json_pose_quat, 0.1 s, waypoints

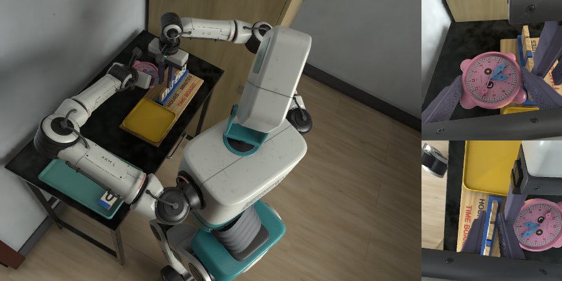R 485 -56 130, -1 1 -100, 89 45 -1, 22. L 566 -16 116, 41 -61 -68, -83 -56 1, 103. Base. Camera -150 453 1072, 31 -45 -84, -61 -77 19
{"right": {"position": [0.485, -0.056, 0.130], "rotation": [0.007, -0.522, -0.853, 0.002], "gripper": 0.022}, "left": {"position": [0.566, -0.016, 0.116], "rotation": [0.192, 0.810, -0.427, 0.353], "gripper": 0.103}, "base": [0.000, 0.000, 0.000]}

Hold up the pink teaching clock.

{"right": {"position": [0.493, -0.059, 0.130], "rotation": [0.003, -0.529, -0.849, -0.001], "gripper": 0.027}, "left": {"position": [0.507, 0.006, 0.114], "rotation": [0.189, 0.804, -0.443, 0.348], "gripper": 0.093}}
